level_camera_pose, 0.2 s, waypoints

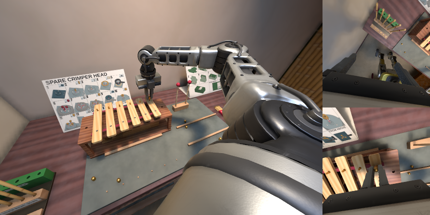R -64 323 476, -4 100 9, 92 0 40, 13. L -440 67 -63, 0 100 0, 70 0 72, 110. Base. Head -46 40. Camera 521, 0 64 76, 100 0 0
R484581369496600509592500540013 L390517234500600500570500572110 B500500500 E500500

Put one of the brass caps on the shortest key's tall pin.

R484583369496600509592500540000
